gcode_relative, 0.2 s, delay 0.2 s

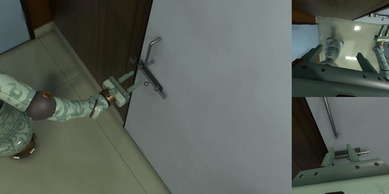R 618 -414 973, 98 21 -1, 21 -98 -1, 40. L 472 -59 1294, 0 0 -100, 0 -100 0, 110. Camera 177 -963 2345, 29 30 -91, 87 -47 12

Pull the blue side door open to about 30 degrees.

T1 G91 G1 X2.9 Y1.1 Z32.5 A1.1 B-3.0 C2.3 S40.0
T2 G91 G1 X0.0 Y-0.1 Z0.0
